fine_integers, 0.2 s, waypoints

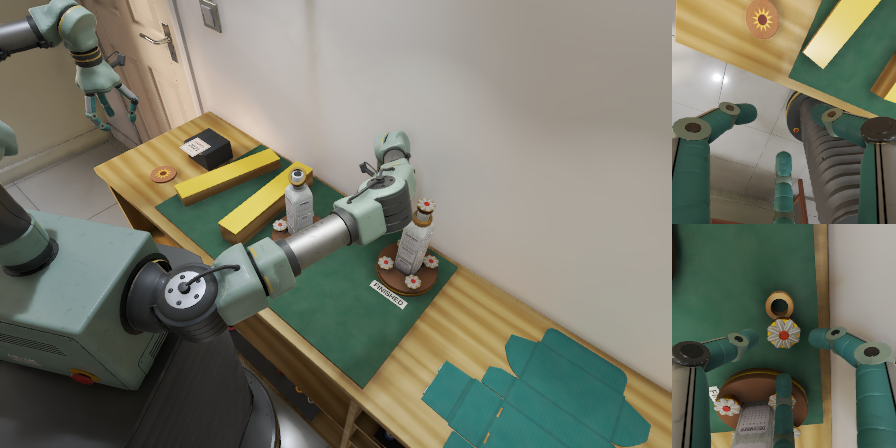R 573 -473 87, 0 1 -100, 36 -93 -1, 55, tips 0 -35 146, 31 18 147, -30 17 147. L 527 244 319, 0 -1 -100, 40 -91 1, 59, tips 0 38 146, 33 -19 146, -32 -19 146. Base. Camera -202 -465 898, 65 10 -75, 20 -98 4
57269,-47284,8734,-30804,-5800,55,5476,0,-3548,14630,3098,1762,14652,-3036,1744,14667,52738,24366,31888,30685,6480,-19,5934,0,3761,14610,3268,-1878,14622,-3247,-1917,14607,0,0,0

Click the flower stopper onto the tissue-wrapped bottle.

57225,-47161,14345,-30809,-5801,24,6227,0,-3926,14627,3422,1921,14650,-3368,1997,14664,52731,24413,31892,30746,6490,-46,5857,0,3722,14608,3287,-1936,14630,-3266,-1918,14604,3,-11,-1
